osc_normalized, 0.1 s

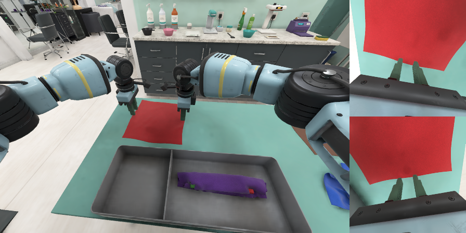R 611 -39 863, 1 1 -100, 99 -10 1, 28. L 646 194 863, 0 -1 -100, -99 10 0, 28. Base. Head 0 46. Camera 209 0 1268, 70 0 -72, 0 -100 0

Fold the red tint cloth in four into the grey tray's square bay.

[0.000, 0.000, -0.016, 0.000, 0.000, 0.000, 0.48, 0.000, 0.006, -0.019, 0.000, 0.000, 0.000, 0.50, 0.000, 0.000, 0.000, 0.000, 0.000]
